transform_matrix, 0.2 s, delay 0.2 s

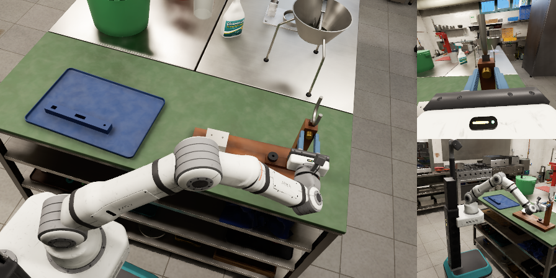R 585 -508 250, 98 20 0, 20 -98 0, 34. Base. Camera -197 -409 1124, 58 16 -80, 38 -92 10
matrix: -0.002 0.195 0.981 0.585 0.004 -0.981 0.195 -0.508 1.000 0.005 0.001 0.250; gripper: 0.034
base: 0.000 0.000 0.000

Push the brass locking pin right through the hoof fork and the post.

matrix: -0.002 0.195 0.981 0.557 0.004 -0.981 0.195 -0.513 1.000 0.005 0.001 0.250; gripper: 0.060
